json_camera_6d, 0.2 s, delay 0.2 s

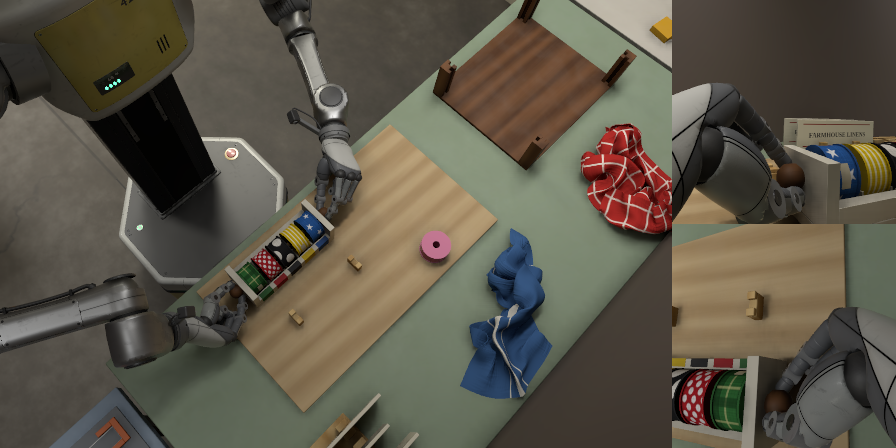R -193 135 1056, 26 -61 75, 52 74 42, 10, tips 15 32 134, 17 67 135, 7 48 68, -11 47 60. L -22 -27 1117, -28 94 19, -54 -32 78, 10, tips 16 -32 134, 16 -68 135, 7 -48 68, -11 -47 60. Base. Camera 1093, 0 -35 -94
{"right": {"position": [-0.193, 0.135, 1.056], "rotation": [0.812, -0.279, -0.513, 0.521, 0.742, 0.421], "gripper": 0.010, "thumb": [0.015, 0.032, 0.134], "index": [0.017, 0.067, 0.135], "middle": [0.007, 0.048, 0.068], "ring": [-0.011, 0.047, 0.060]}, "left": {"position": [-0.022, -0.027, 1.117], "rotation": [-0.790, -0.115, -0.602, -0.545, -0.320, 0.775], "gripper": 0.010, "thumb": [0.016, -0.032, 0.134], "index": [0.016, -0.068, 0.135], "middle": [0.007, -0.048, 0.068], "ring": [-0.011, -0.047, 0.060]}, "base": [0.000, 0.000, 0.000]}

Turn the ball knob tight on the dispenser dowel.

{"right": {"position": [-0.193, 0.135, 1.055], "rotation": [0.747, -0.364, -0.557, 0.585, 0.759, 0.288], "gripper": 0.012, "thumb": [0.015, 0.031, 0.134], "index": [0.016, 0.069, 0.135], "middle": [0.007, 0.048, 0.068], "ring": [-0.011, 0.047, 0.060]}, "left": {"position": [-0.023, -0.027, 1.113], "rotation": [-0.723, -0.087, -0.685, -0.599, -0.416, 0.685], "gripper": 0.011, "thumb": [0.016, -0.031, 0.134], "index": [0.016, -0.069, 0.135], "middle": [0.007, -0.048, 0.068], "ring": [-0.011, -0.047, 0.060]}, "base": [0.000, 0.000, 0.000]}
